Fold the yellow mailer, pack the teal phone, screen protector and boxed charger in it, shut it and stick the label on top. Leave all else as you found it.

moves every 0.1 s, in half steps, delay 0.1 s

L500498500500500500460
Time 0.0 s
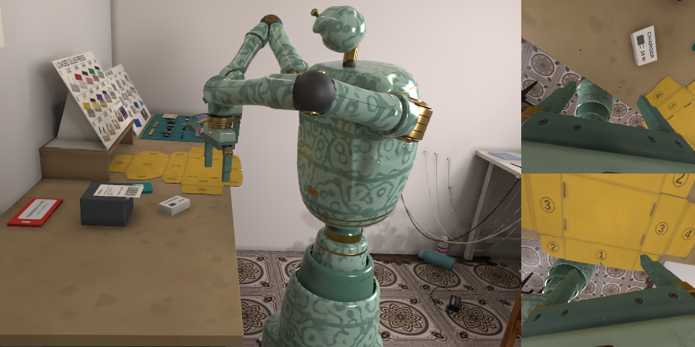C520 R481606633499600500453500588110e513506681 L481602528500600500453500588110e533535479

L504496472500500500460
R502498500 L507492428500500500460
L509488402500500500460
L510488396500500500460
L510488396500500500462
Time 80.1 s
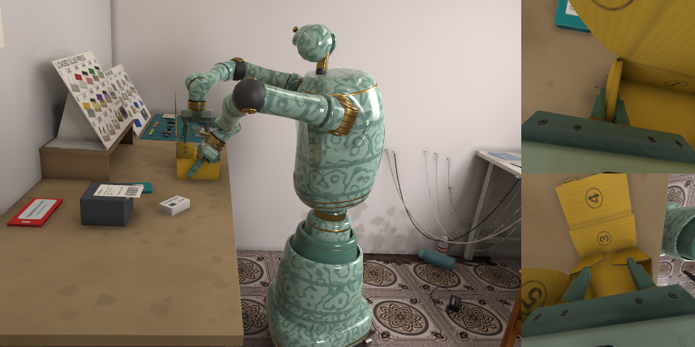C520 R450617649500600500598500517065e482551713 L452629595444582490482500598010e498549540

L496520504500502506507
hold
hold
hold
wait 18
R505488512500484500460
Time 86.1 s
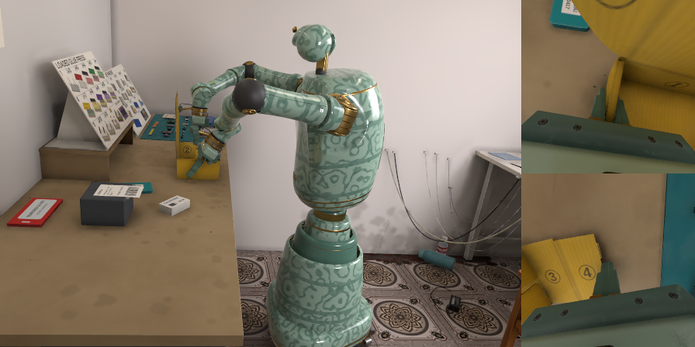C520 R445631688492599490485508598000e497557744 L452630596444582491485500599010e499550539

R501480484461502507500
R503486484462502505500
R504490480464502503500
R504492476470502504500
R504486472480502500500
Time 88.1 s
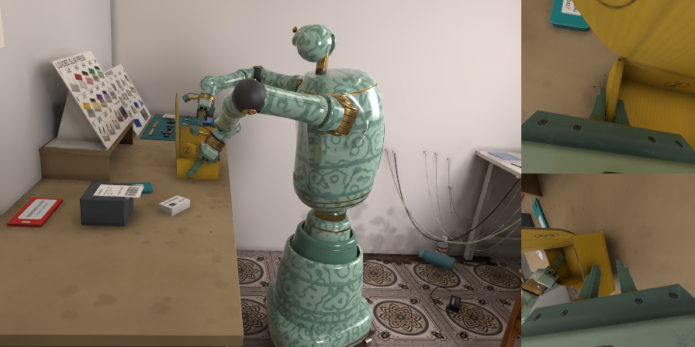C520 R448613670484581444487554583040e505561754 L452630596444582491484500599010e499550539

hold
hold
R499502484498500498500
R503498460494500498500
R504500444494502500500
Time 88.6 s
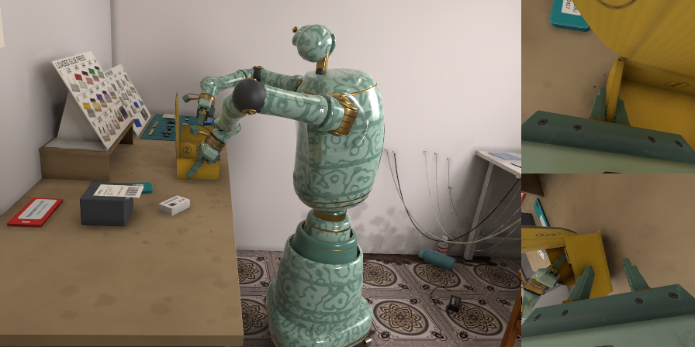C520 R448613668484581443487556582052e505562753 L452630596444582491484500599010e499550539

R503508440494504504500
R498512442497506508500
R496510444505508512500
R494512445513510517500
R494518451521510520500
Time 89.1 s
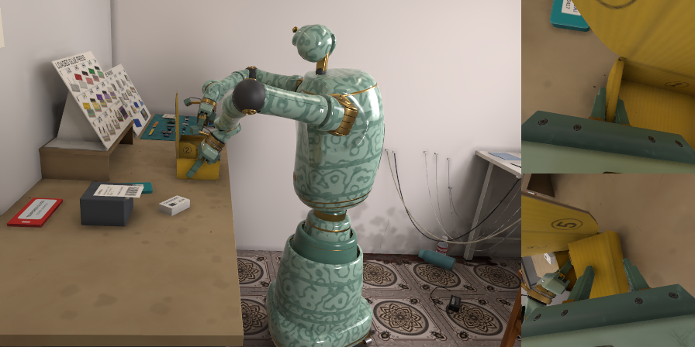C520 R449615652475579443487555582053e498562747 L452630596444582491484500599010e499550539

R491524463527508520500
R488528479531508520500
R485530491530508522500
R484528497530506522500
R486528501531504520500
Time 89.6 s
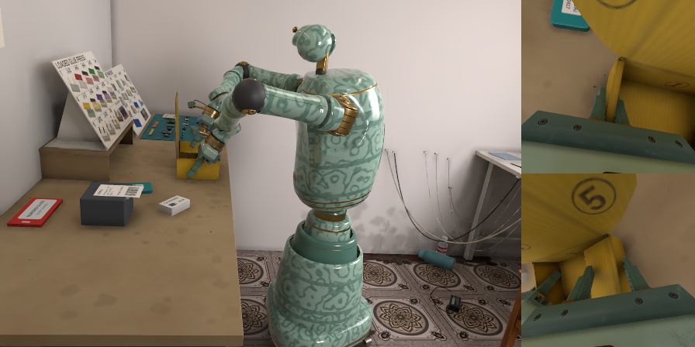C520 R446621645455583467485530594053e489557732 L452630596444582491484500599010e499550540

R486526505533504521500
R485524511531502516500
R487520513525500512500
R491512513515500507500
R495506508508502503500
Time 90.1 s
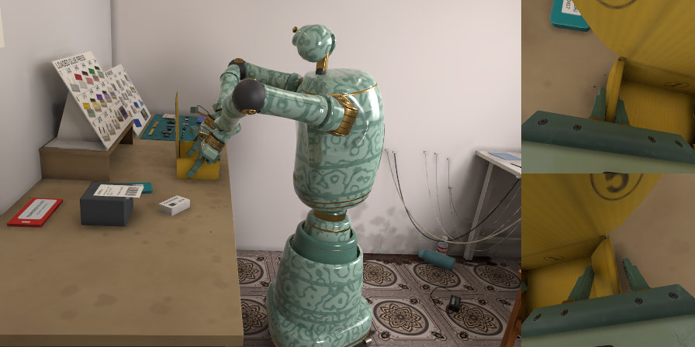C520 R443627647442581489484502599053e483552719 L452630596444582491484500599010e499550540

hold
hold
R495502508500500498460
R495502512500500498460
R497502510500500500460
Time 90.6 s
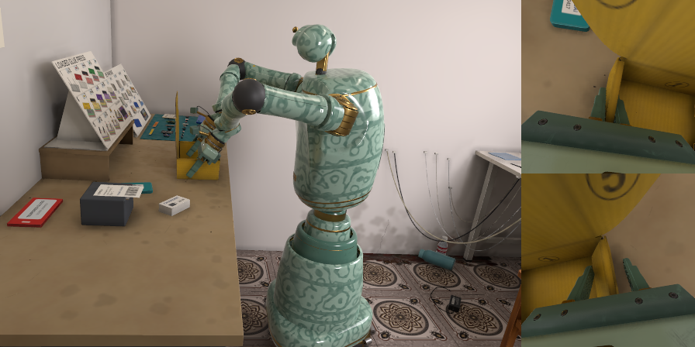C520 R443627648442581491485500599040e483552718 L452630596444582491484500599010e499550540

R495502510502502500473
R496504506
hold
hold
hold
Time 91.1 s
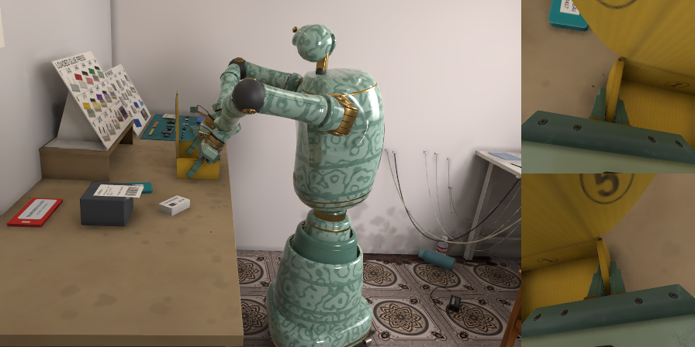C520 R443626650442581491486500599009e484552719 L452630597444582491484500599010e498550540

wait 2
R498514496500498500507
R498520496
R498526496
R500526498498500498507
R500524498
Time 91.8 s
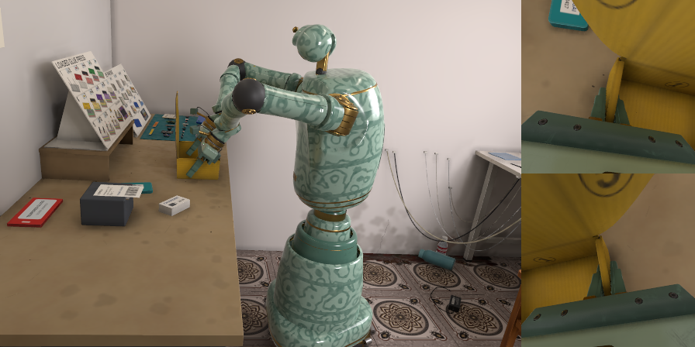C520 R442629650441581492485500599010e483553718 L452630597444582491484500599010e498550540

R500522496500498500500
R498522496
hold
hold
R498516496500500504540 L497516492498498506540
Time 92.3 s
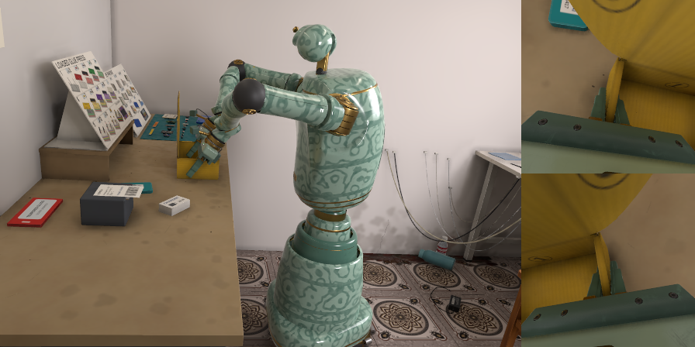C520 R443630650443582492485500599010e483554718 L452630597444582491484500599010e498550540

R498512496500500504540 L497512492498498506540
R498508498498498504540 L496508494498498506540
R498498498498498504540 L498498494498498504540
R510462501500500500540 L508464499500500502534
R526420502502500496514 L520426504500504498500
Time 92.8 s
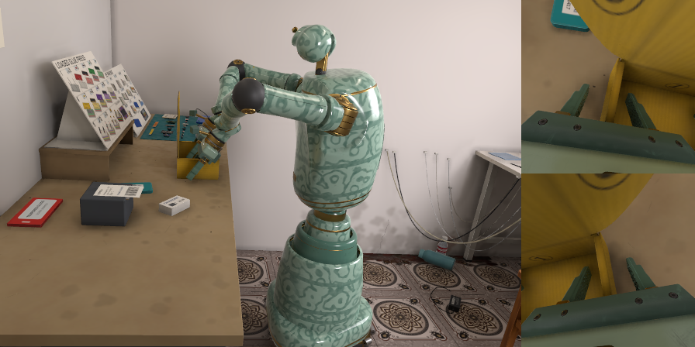C520 R443630649444582491485500599079e483553719 L452629596444582490483500599082e498549540

R541400509503500488500 L536408503501504490500
R545406513499504482500 L542414495503502484500
R537428509493512481500 L537444465503498486500
R532446504487522485500 L529474430501496490500
R526458500485530489500 L517494409501496492500
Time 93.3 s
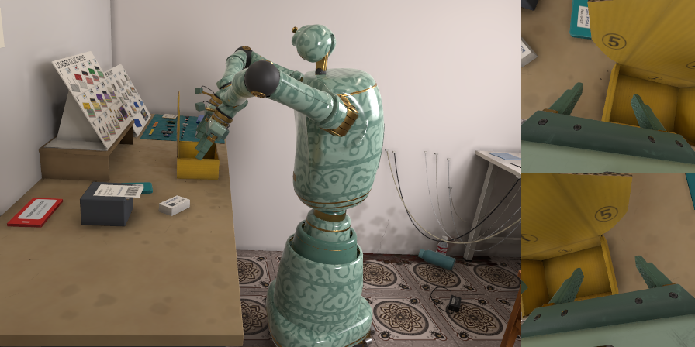C520 R452607652453588492489503599093e489539724 L460609593452587493485500599087e508536532

R522464500483530489500 L503506404500496496500
R520468502483530489500 L485514405500496498500
R518468503485532491500 L467516411500494498500
R518466501485532491500 L446518424500494498500
R520468500485530491500 L428516440500494498500
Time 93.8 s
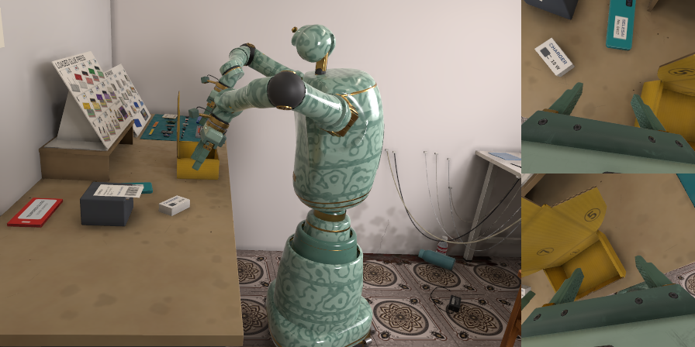C520 R458597652460591491520519596093e492536728 L458611568455589492481500598087e522541515

R520470502485530489500 L417516462498494498500
R520468502487532489500 L407514479498494500500
R520466502487532489500 L402512495500496500500
R520468502487532491500 L401510504500496500500
R518468501487532491500 L403508513500496500500
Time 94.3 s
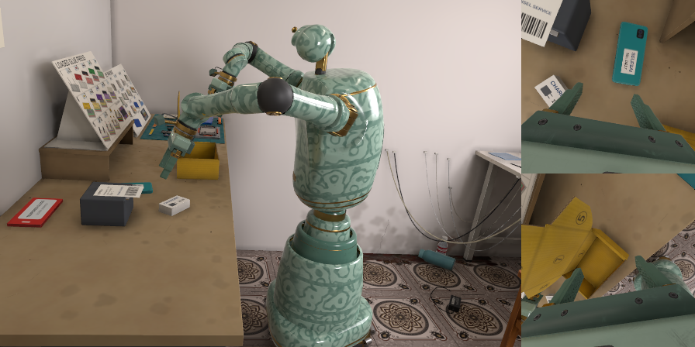C520 R464588652465593489549528582093e494534730 L435615558458590490476500597087e513546521

R520468502487532489500 L404508519500496500500
R520468502487532489500 L410514521500496500500
R518468501489530489500 L422522524500496500500
R512480501492518493500 L452536518
L481546511
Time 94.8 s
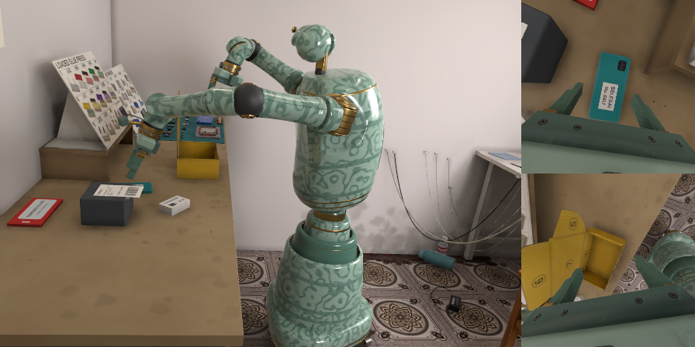C520 R469579653471595487575531559093e496532731 L410619562460591488472500596087e497554541

R502500498 L496530504
L500510502
hold
hold
hold
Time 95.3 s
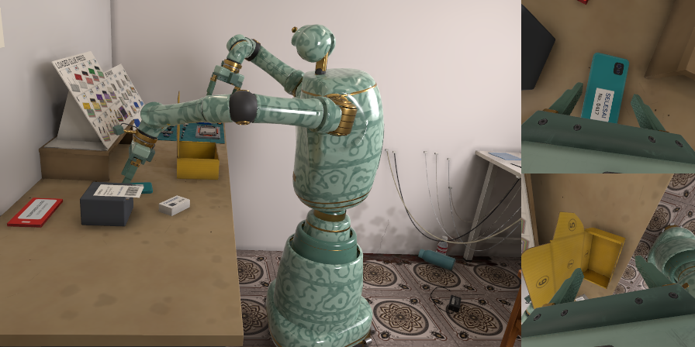C520 R469578653471595486576531557093e496532731 L407625563460591488472500596087e495558544

hold
L504508498500498500500
L508518497
L506522496
L502520498
L500518500
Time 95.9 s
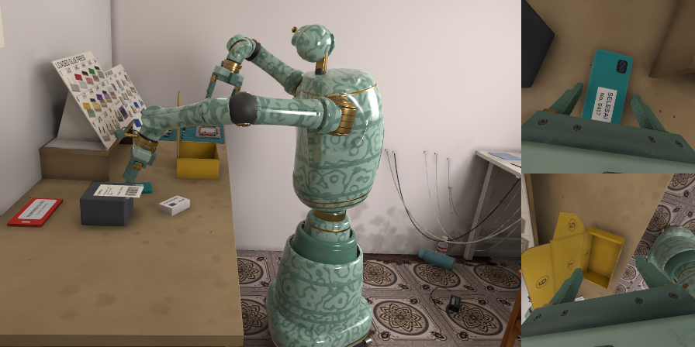C520 R469578652471595486576531557093e496532731 L408629562460591488471500596087e495560543

L502516502
hold
hold
hold
L500502500498500500496
hold
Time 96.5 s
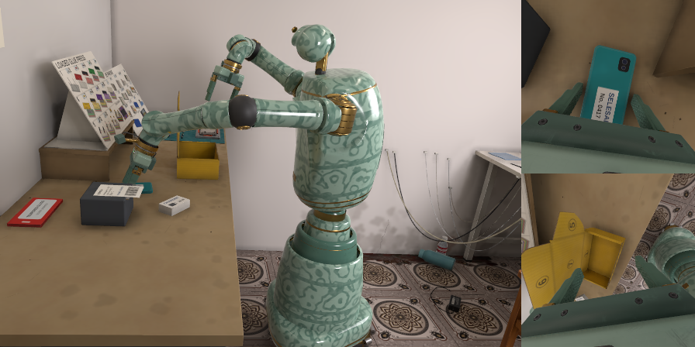C520 R469578653471595486576531557093e496532731 L408632563459591488471500596087e495562543

L502502498500500500496
hold
L502502498498500500496
hold
L500502498500500500496
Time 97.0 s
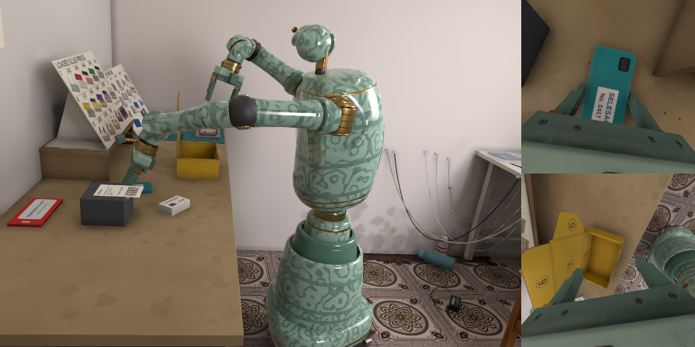C520 R469578653471595486576531557093e496532731 L408632563459590488471500596076e495562543

hold
L500502498498500498496
hold
hold
hold
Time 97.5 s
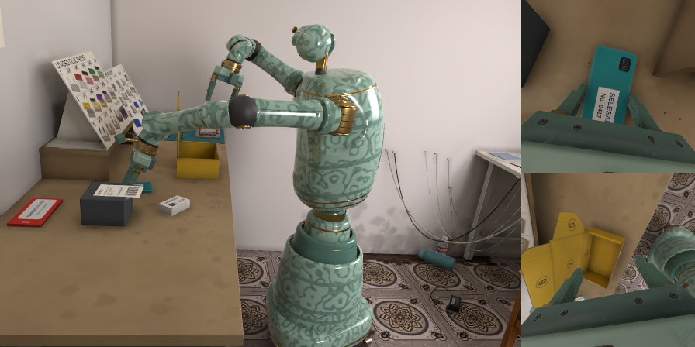C520 R469578653471595486576531557093e496532731 L408632563459591488471500596074e495562544

L500456498
L502410496
L513394487
L528410474
L552444454
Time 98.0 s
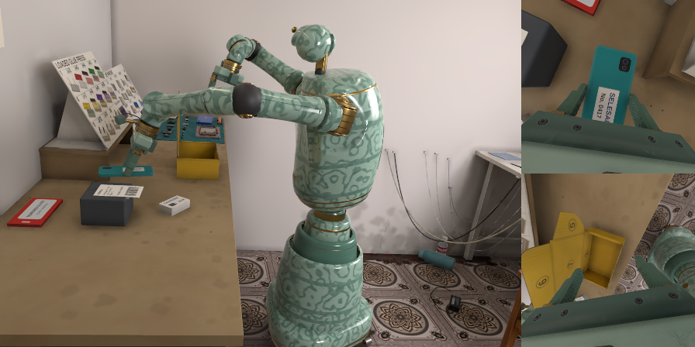C520 R469578653471595486576531557093e496532731 L410615561460591487471501596074e497553541

L573476439
L592490449
L602490472
L606488500
L605490522
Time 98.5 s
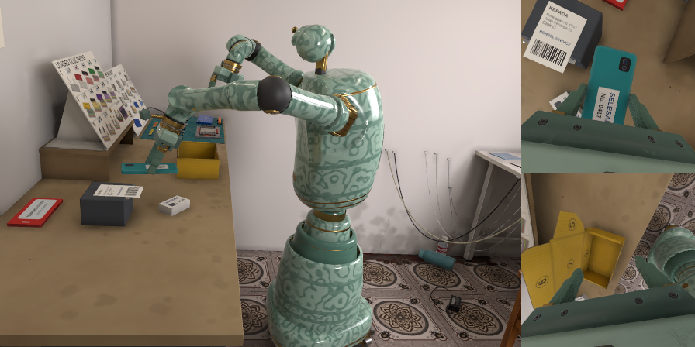C520 R469578652471595486576531557093e496532731 L433609549459590487471500596074e514544521

L602490534
L598490536502500500500
L588492527
L575492516
L544494507500500498500
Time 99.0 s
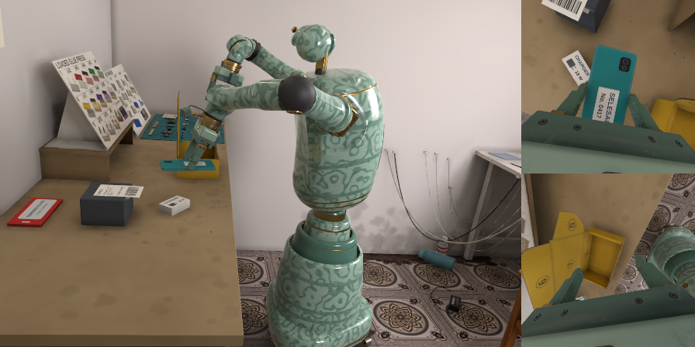C520 R469578653471595486576531557093e496532731 L458607557458590488472500596074e527541511

hold
L502500500
hold
hold
hold
hold
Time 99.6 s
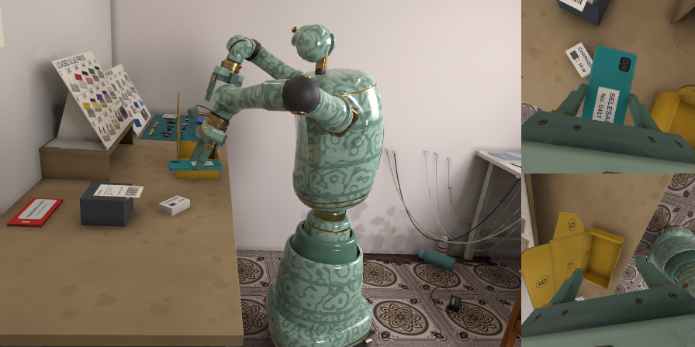C520 R469578652471595486576531557093e496532731 L462606557459591488471500596074e530541510

L502496500
hold
hold
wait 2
B502503502
B504506505
